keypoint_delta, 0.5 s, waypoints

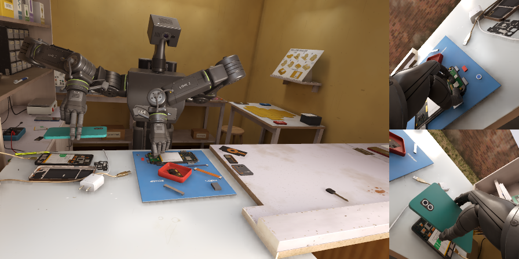R -319 272 699, -7 100 -3, 30 -1 -95, 72, tips 13 -2 105, 20 82 105, 5 82 106, -9 36 47, -19 35 43. L -96 369 780, -1 100 5, -28 -5 96, 5, tips 15 -26 88, 16 -49 88, 6 -38 53, -9 -36 47, -18 -35 43. Base. Camera 375, 4 31 95, 99 -12 0

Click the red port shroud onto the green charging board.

R500500500504501485495501514t501534498i499482502m500482499r500500500l501499500 L486471489500501500502500491t500500502i499497502m500500505r500502505l501502505 B500500500
